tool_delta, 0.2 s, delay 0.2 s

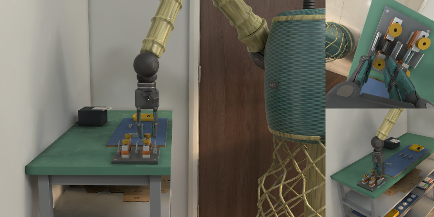R -54 317 1487, 1 100 0, -100 1 -8, 33. Camera 394, 0 16 99, 100 0 0

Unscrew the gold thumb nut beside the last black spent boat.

R500499500500500565485
